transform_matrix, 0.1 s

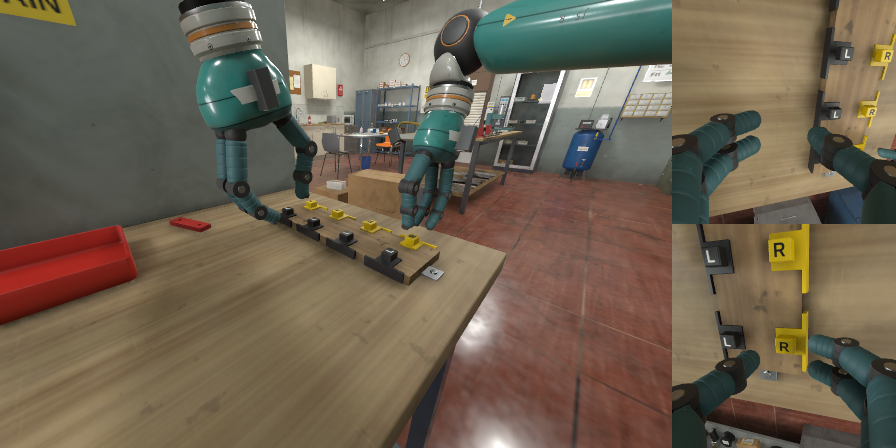R 535 -124 917, -20 19 -96, 69 -67 -28, 38, tips 0 -28 146, 12 27 146, -12 27 146. L 484 63 965, 18 -20 -96, 68 -68 27, 37, tips 0 28 145, 12 -26 146, -12 -27 147. Base. Head 0 24. Camera 200 0 1056, 91 0 -41, 0 -100 0
right matrix: 0.699 0.686 -0.202 0.535 0.715 -0.673 0.189 -0.124 -0.007 -0.277 -0.961 0.917; gripper: 0.038; thumb: 0.000 -0.028 0.146; index: 0.012 0.027 0.146; middle: -0.012 0.027 0.146
left matrix: 0.707 0.683 0.183 0.484 0.707 -0.679 -0.196 0.063 -0.009 0.268 -0.963 0.965; gripper: 0.037; thumb: 0.000 0.028 0.145; index: 0.012 -0.026 0.146; middle: -0.012 -0.027 0.147
base: 0.000 0.000 0.000
head: -0.002 0.417

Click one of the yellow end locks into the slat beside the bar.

right matrix: 0.699 0.686 -0.200 0.534 0.715 -0.673 0.190 -0.122 -0.005 -0.276 -0.961 0.903; thumb: 0.000 -0.027 0.145; middle: -0.012 0.026 0.146
left matrix: 0.707 0.683 0.183 0.484 0.707 -0.679 -0.196 0.063 -0.009 0.268 -0.963 0.966; index: 0.012 -0.027 0.147; middle: -0.012 -0.026 0.147
head: -0.005 0.417
